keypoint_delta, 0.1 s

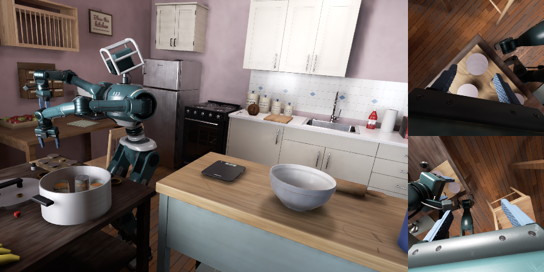R -950 347 1583, 1 100 1, -73 0 68, 100. L -878 542 1487, -2 97 26, 100 0 8, 76. Base. Camera 633, 2 27 96, 100 -8 0

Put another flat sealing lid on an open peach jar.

R500500500 L503532508499500501499500501 B500500500
